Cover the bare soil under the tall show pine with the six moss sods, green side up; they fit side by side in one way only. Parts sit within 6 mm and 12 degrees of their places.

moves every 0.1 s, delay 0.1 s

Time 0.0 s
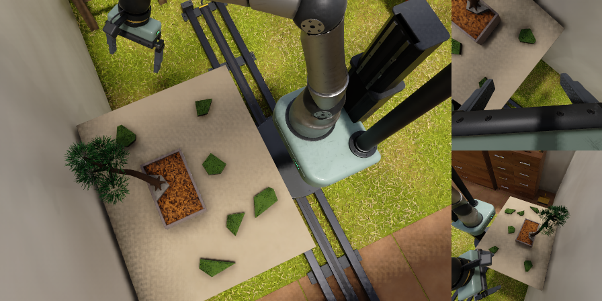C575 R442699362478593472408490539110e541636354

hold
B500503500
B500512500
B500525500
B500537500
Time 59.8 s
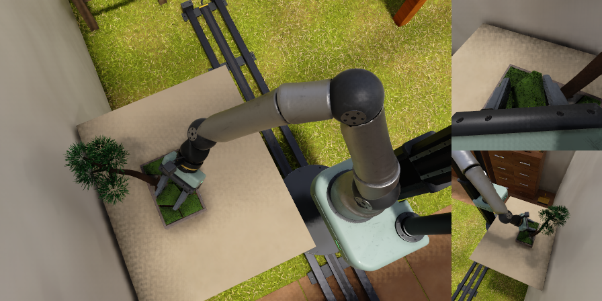C575 R459739278453564439421500561054e557646313

hold
hold
R499501500
R498503499
R499504500501500501500
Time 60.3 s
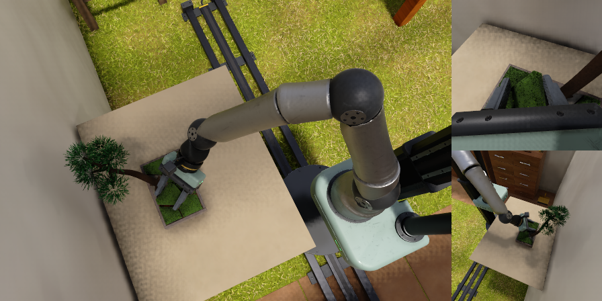C575 R458739278453564439421500561054e557646313

R500504500
R500504500500500500500
R500505500
R500505500
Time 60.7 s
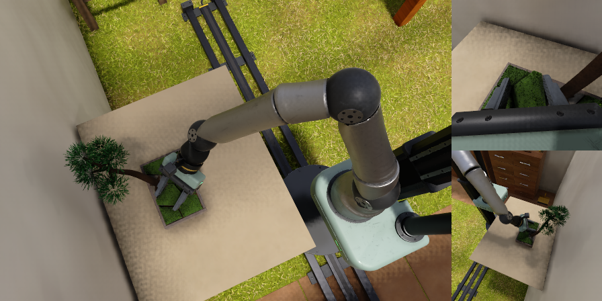C575 R458741278453564439421500561054e556646314

R500505500
R500505500
R500504500
R500503500
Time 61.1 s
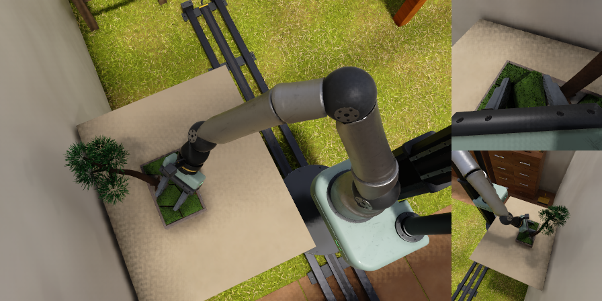C575 R458744278453564439421500561054e555647315

hold
hold
R500500500500500500510
R500500500500500500505
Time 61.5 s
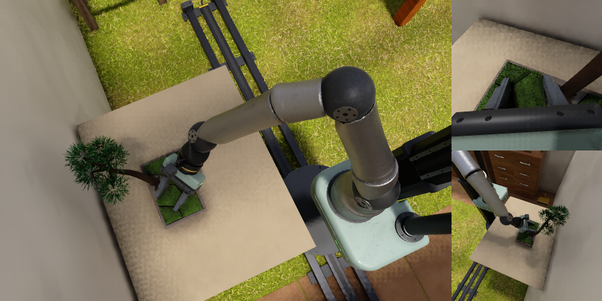C575 R458744278453564439421500561054e554648315

hold
R500496501
R503488503
R510477506
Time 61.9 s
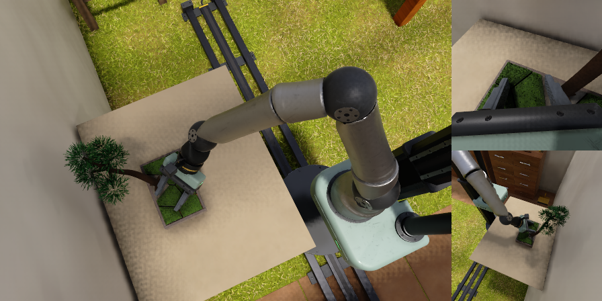C575 R458743278453564439421499561059e555647315

R518468510500500500520
R528461513
R535459515
R535463514
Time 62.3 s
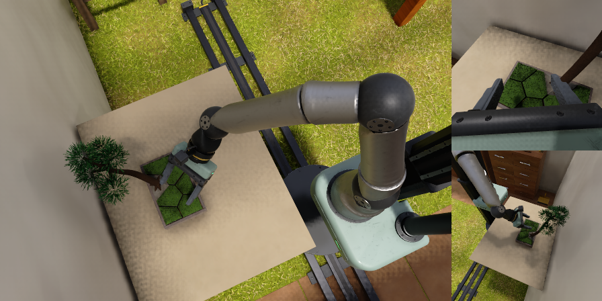C575 R468728283453564440421499561079e567640308

R530469512
R522477509
R514485505
R506493503
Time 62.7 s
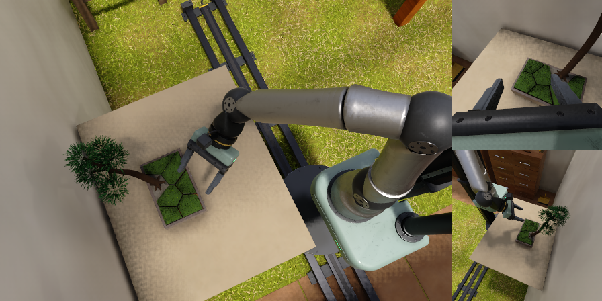C575 R480715288453564440421499561079e581634297

R502497501
hold
R500500500
hold
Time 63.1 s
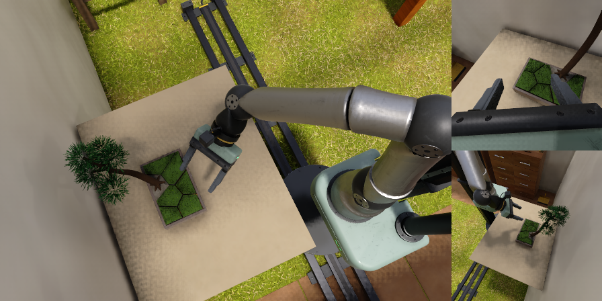C575 R481714288453564439421499561079e583634295

hold
hold
hold
hold
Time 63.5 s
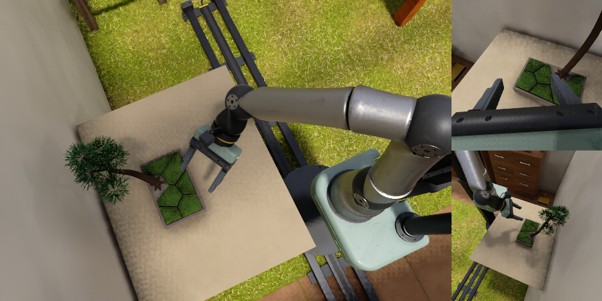C575 R481714288453564439421499561079e583634295

hold
hold
hold
hold
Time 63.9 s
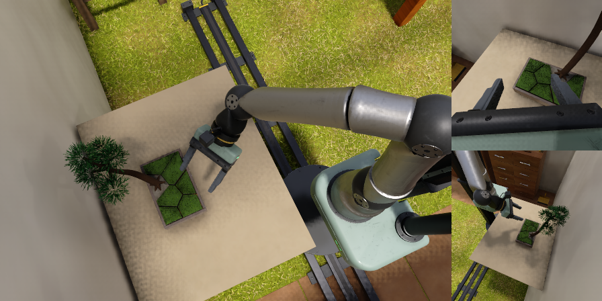C575 R481714288453564439421499561079e583634295

done
